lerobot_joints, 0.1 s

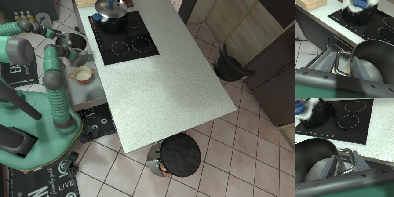R joints -1 14 41 107 114 -54 97, 554 -31 841, 69 -25 -68, -33 -94 1, 50. L joints 68 59 98 104 104 -46 26, 637 199 841, 69 -25 -68, -34 -94 1, 48. Torso joints 528. Base. Camera -93 -622 1865, 46 1 -89, 37 -91 18
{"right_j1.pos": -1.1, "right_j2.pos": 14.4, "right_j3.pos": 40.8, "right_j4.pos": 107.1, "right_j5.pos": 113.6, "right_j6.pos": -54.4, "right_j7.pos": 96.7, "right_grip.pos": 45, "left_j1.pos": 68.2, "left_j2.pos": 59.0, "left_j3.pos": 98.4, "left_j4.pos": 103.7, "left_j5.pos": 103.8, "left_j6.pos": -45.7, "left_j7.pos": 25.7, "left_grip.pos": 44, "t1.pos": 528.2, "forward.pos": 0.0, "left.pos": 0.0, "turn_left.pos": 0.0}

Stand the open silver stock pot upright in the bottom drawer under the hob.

{"right_j1.pos": -0.1, "right_j2.pos": 13.1, "right_j3.pos": 41.3, "right_j4.pos": 107.4, "right_j5.pos": 114.8, "right_j6.pos": -53.1, "right_j7.pos": 95.1, "right_grip.pos": 37, "left_j1.pos": 68.5, "left_j2.pos": 59.4, "left_j3.pos": 99.5, "left_j4.pos": 102.9, "left_j5.pos": 105.2, "left_j6.pos": -46.5, "left_j7.pos": 23.7, "left_grip.pos": 36, "t1.pos": 503.4, "forward.pos": 0.0, "left.pos": 0.3, "turn_left.pos": 0.0}
